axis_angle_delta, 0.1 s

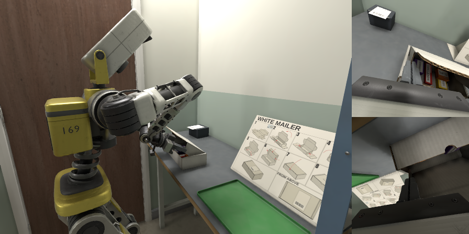R 394 -34 102, 85 -21 -48, 29 95 11, 2. L 439 159 102, 86 -18 -48, -14 -98 10, 2. Base. Camera -81 -677 455, 54 81 -23, 83 -56 -1

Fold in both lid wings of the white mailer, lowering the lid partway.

right position: 0.0 0.1 0.0; rotation: -0.98 0.04 0.18 0.2; gripper: 0.0
left position: 0.1 -0.1 -0.1; rotation: 0.62 0.77 -0.17 0.5; gripper: 0.0
base: 0.0 0.0 0.0
